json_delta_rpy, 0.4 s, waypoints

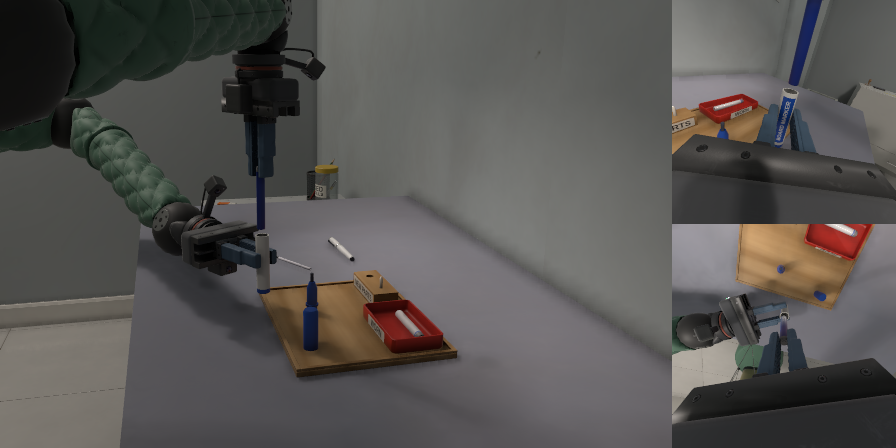R 804 -43 241, -1 -2 -100, 48 -88 1, 11. L 801 -43 111, 49 -87 0, -87 -49 0, 18. Camera 645 -961 411, 27 93 -26, 96 -28 1

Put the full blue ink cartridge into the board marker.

{"right": {"position": {"x": 0.0, "y": -2.9, "z": -28.3}, "rotation": {"roll": 0.0, "pitch": -1.1, "yaw": 0.0}, "grip": 0.07}, "left": {"position": {"x": 0.0, "y": -0.2, "z": 0.0}, "grip": 0.00}}
